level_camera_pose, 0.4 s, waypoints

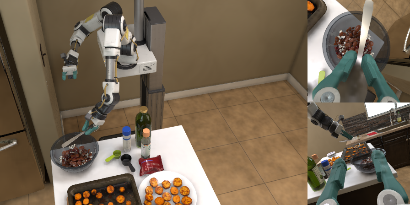R -406 1103 1405, 16 -18 -97, -98 4 -17, 39. L -262 1113 1034, -57 77 -28, -62 -17 77, 7. Camera 1346, 2 67 74, 100 -3 0
R399776601516482403402504483039 L434778508443577472438483577007

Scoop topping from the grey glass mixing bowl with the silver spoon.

R399776601516482403401504483039 L435778508443577472439483577000
